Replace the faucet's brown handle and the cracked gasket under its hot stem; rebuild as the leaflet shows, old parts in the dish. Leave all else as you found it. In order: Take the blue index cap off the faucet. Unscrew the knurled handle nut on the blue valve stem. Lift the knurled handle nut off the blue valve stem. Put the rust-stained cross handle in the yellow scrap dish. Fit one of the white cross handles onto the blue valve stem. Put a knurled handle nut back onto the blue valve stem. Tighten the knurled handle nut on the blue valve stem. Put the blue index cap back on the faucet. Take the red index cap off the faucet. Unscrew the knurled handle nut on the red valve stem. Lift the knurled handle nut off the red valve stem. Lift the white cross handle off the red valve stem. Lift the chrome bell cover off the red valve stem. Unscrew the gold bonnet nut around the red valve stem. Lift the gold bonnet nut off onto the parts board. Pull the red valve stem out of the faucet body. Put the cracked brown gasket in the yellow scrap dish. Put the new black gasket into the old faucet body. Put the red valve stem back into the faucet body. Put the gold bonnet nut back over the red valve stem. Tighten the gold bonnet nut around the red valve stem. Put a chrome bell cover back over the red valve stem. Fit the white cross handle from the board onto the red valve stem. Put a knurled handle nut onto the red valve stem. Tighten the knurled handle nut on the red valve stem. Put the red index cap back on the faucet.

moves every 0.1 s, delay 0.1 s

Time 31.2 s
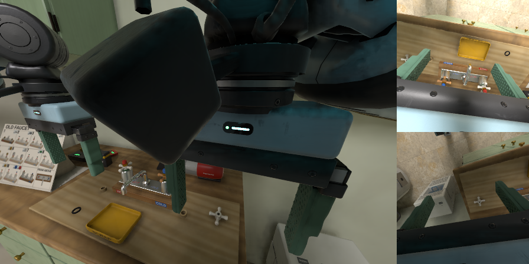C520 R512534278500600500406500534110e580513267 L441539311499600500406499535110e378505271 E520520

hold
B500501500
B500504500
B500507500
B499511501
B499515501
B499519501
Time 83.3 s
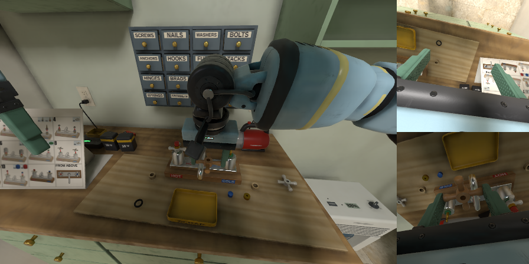C533 R509567315502599515401500513067e582518286 L425535296499600500401499513110e372501244 E507532

R485548481e488516508
R489550486
R493548490
R496541494
R498531497
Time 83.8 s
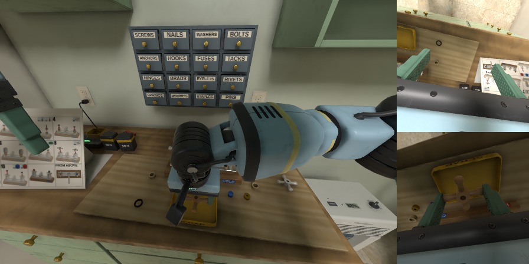C533 R502592306502599515401500513067e576527291 L425535296499600500401499513110e372501244 E507532

R500516499
hold
hold
hold
R501503508
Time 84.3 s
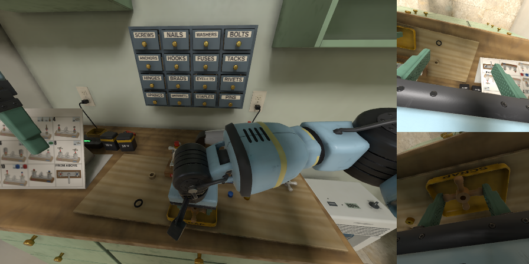C533 R501600305502599515401500513067e575532292 L425535296499600500401499513110e372501244 E507532

R502507515500501500500
R501512511
R500515504500500500500
R500512500
R500507500
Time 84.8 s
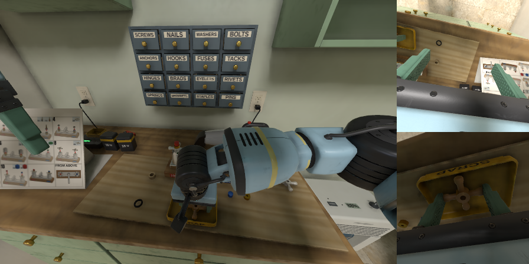C533 R502606309502599515401500513067e575535293 L425535296499600500401499513110e372501244 E507532

R500503500
hold
hold
R500500499500500500514
R500500500500500500506
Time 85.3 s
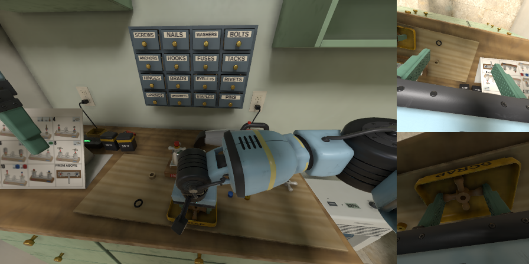C533 R502607309502599515401500513069e575537293 L425535296499600500401499513110e372501244 E507532

R500500500
hold
hold
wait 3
R500490500
R502479501500500500508
